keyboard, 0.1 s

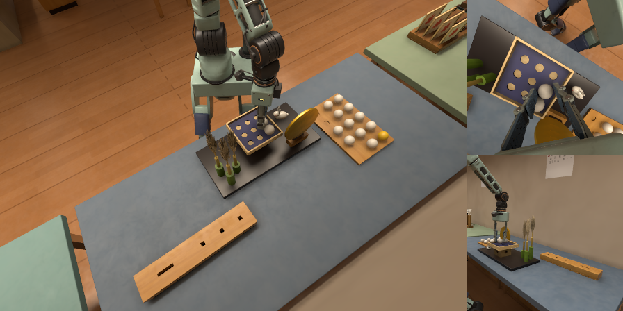R 51 650 493, 0 100 0, 23 0 97, 42. Base. Camera 772, -7 88 47, 100 8 0

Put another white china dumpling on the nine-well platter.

> d1 r9 w1 x1
